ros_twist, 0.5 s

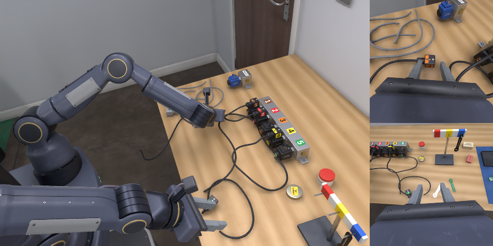R 451 -331 224, 71 -1 -71, 0 -100 0, 46. L 685 171 29, 47 59 -66, 78 -62 0, 46. Camera 351 -639 835, 17 70 -69, 92 -37 -15

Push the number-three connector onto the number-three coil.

right_twist: {linear: {x: 0.000, y: 0.000, z: 0.000}, angular: {x: 0.00, y: 0.00, z: 0.00}}
right_gripper: {position: 0.046}
left_twist: {linear: {x: -0.013, y: -0.011, z: 0.084}, angular: {x: -0.01, y: 0.07, z: -0.05}}
left_gripper: {position: 0.046}
